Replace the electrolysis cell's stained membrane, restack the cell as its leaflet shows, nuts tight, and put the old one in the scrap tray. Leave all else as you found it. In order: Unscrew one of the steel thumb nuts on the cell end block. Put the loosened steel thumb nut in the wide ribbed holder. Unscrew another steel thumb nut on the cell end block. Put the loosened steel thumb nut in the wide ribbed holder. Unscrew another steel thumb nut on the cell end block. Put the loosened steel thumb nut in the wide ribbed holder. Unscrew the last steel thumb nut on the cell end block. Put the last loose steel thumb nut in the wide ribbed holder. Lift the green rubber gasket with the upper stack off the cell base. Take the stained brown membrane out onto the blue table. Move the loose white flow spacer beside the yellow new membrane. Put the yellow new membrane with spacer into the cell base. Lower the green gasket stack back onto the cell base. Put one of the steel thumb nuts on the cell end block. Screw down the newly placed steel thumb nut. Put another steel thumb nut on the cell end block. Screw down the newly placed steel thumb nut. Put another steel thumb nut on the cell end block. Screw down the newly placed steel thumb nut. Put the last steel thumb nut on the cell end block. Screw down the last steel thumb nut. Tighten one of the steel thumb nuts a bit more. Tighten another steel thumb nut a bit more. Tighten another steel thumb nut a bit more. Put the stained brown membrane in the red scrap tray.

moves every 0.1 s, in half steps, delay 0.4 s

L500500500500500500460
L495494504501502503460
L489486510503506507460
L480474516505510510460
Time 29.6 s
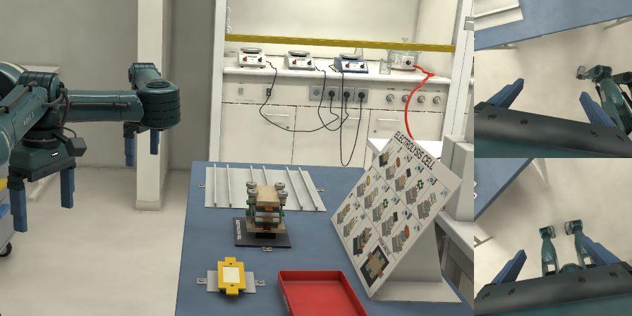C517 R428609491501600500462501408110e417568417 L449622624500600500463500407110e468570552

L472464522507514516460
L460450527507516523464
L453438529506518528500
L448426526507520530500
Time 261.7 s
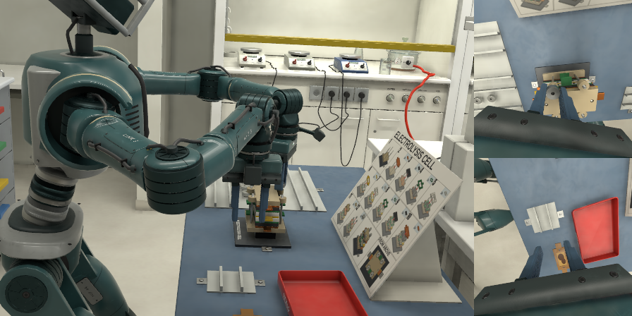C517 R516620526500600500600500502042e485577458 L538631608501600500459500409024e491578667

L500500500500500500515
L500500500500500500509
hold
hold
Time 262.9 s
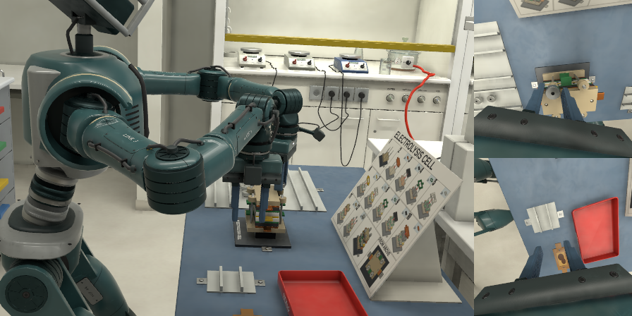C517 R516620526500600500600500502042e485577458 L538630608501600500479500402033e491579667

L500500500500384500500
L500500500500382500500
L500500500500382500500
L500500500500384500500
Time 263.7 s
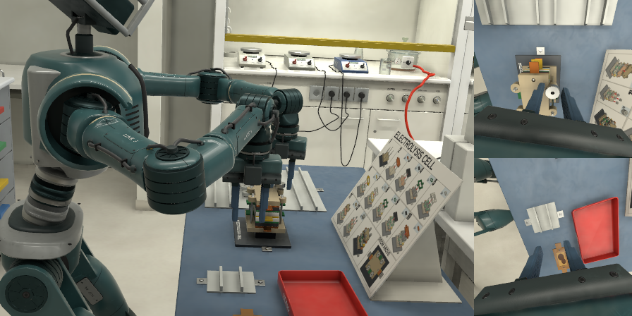C517 R516620526500600500600500502042e485577458 L538630608501600500599499489033e491580667

L500500500502384501500
L500500500500384500500
L500500500500382500500
L500500500500382500500
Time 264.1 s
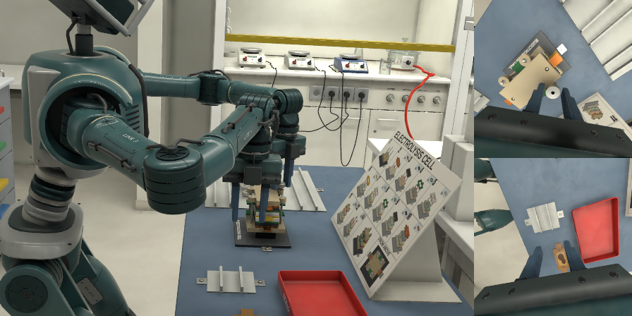C517 R516620526500600500600500502042e485577458 L538630608501600500574500567033e491581667

L500502500502384501500
L500500500502384501500
L500500500500382500500
L500500500501382498500
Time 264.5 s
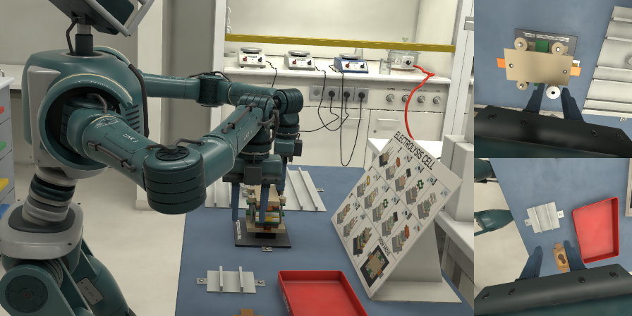C517 R516620526500600500600500502042e485577458 L538630608500600500500500600033e491583667

L500500500500384500500
L500500500500384500500
L500500500502382501500
L500500500502382501500
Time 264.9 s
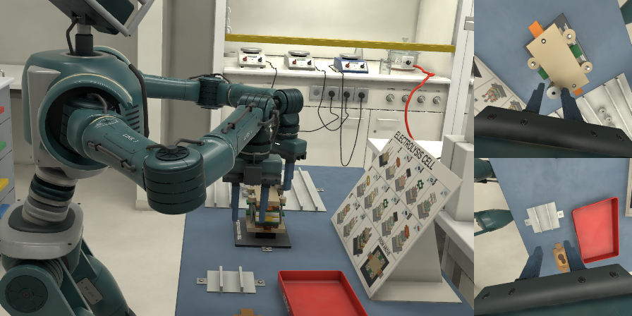C517 R516620526500600500600500502042e485577458 L538630608501600499425501566033e491584666

L500500500500408500500
L500502500500454500500
hold
L500500500
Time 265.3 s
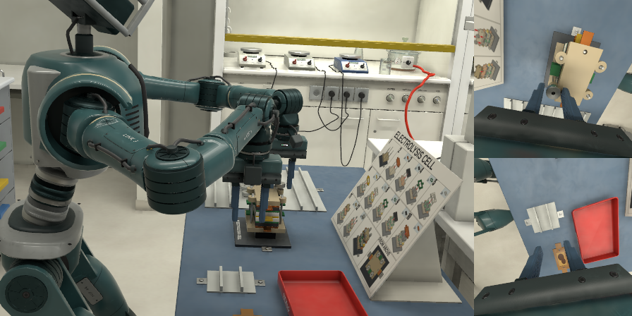C517 R516620526500600500600500502042e485577458 L538630608501600500401501489033e490586666

L500500500500500500500
hold
hold
L500500500500500500467
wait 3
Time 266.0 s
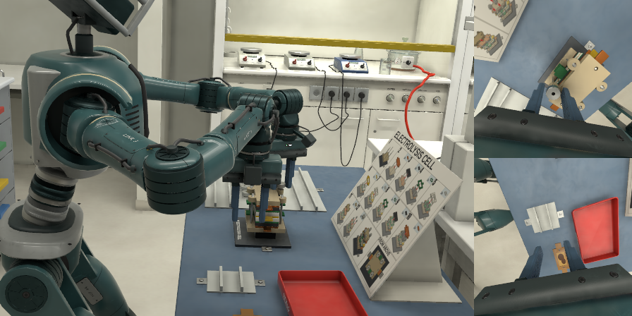C517 R516620526500600500600500502042e485577458 L538631608501600500409501459033e490587666

L500500500500526500500
L500500500500570500500
L500500500500604500500
L502500501500614500500
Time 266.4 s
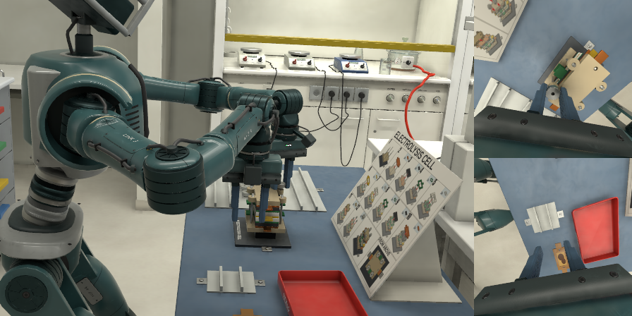C517 R516620526500600500600500502042e485577458 L538631608501600500409501459025e490587666

L502500501498616499500
L502500501498616499500
L502500501500618500500
L502500501500618500500
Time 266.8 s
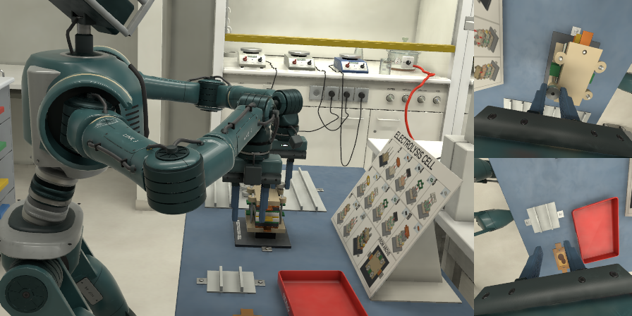C517 R516620526500600500600500502042e485577458 L538631608501600500401501510025e490586666

L502500501500616500500
L503498499500616500500
L503498499498618499500
L503498499498618499500
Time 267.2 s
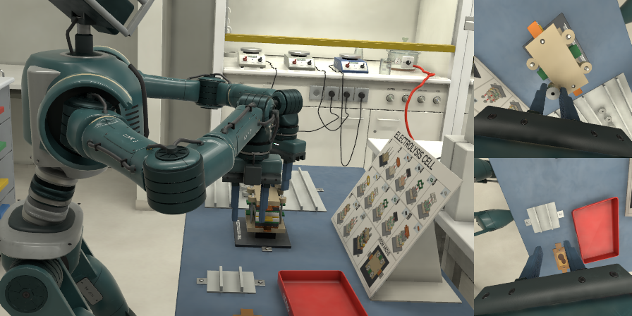C517 R516620526500600500600500502042e485577458 L538631608501600500441501581025e491584666

L503498499500616500500
L503498499497616501500
L503498499497618501500
L503498499498618499500
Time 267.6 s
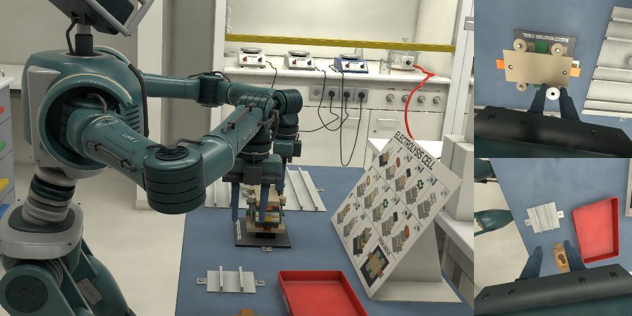C517 R516620526500600500600500502042e485577458 L538631608501600500521500598025e491583667

L504498498498618499500
L502498497498616499500
L502498497499616502500
L501498498499618502500
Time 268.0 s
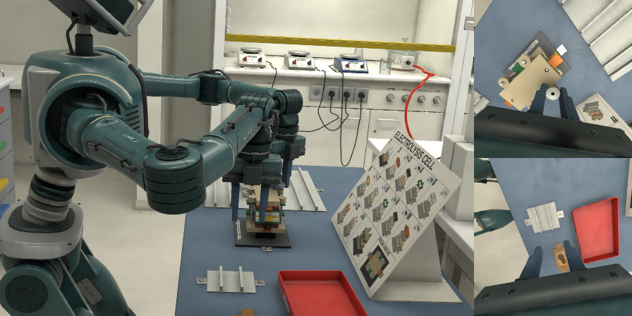C517 R516620526500600500600500502042e485577458 L538631608501600500587499550025e491581667

L501498498497618501500
L501498498497618501500
L501498498500616500500
L501498498500616500500
